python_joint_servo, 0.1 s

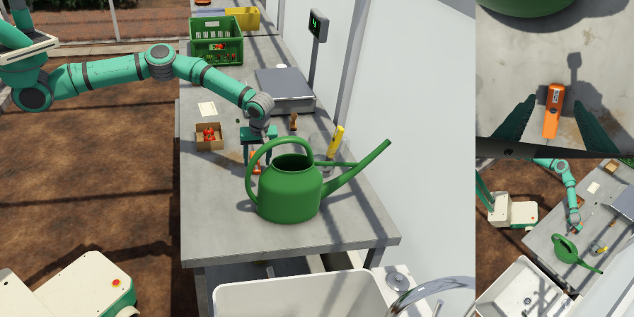R joints 32 98 110 57 80 84 50, 506 -607 946, 13 11 -99, -67 74 -1, 70. Camera -404 -1224 1826, 62 48 -62, 61 -79 0
arm.servo_j([0.560, 1.709, 1.925, 1.002, 1.397, 1.458, 0.881])
arm.gripper.move(0.070)

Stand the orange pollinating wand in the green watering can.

arm.servo_j([0.559, 1.692, 1.934, 1.003, 1.409, 1.439, 0.878])
arm.gripper.move(0.062)
